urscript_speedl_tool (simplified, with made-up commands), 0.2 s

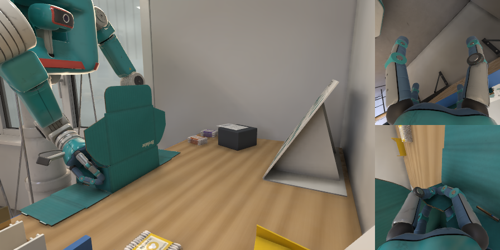R -220 239 529, 73 57 -38, -2 57 82, 2, tips 0 -8 122, 8 0 123, 0 7 122, -7 0 123. L -231 369 872, 60 72 -34, 49 0 87, 126, tips 0 73 123, 73 0 123, 0 -73 123, -77 0 121. Base. Camera 1057, 0 20 98, 100 2 0

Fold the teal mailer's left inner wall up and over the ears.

right: speedl(in_tool([0.000, 0.000, 0.000, 0.00, 0.00, 0.00]), a=5)
right: rq_move(255)
right: set_thumb([0.000, 0.000, 0.000])
right: set_index([0.000, 0.000, 0.000])
right: set_middle([0.000, 0.000, 0.000])
right: set_ring([0.000, 0.000, 0.000])
left: speedl(in_tool([0.021, -0.002, 0.018, -0.01, -0.03, 0.00]), a=5)
left: rq_move(0)
left: set_thumb([0.000, 0.000, 0.000])
left: set_index([0.000, 0.000, 0.000])
left: set_middle([0.000, 0.000, 0.000])
left: set_ring([-0.011, 0.000, -0.004])
set_base([0.000, 0.000, 0.00])
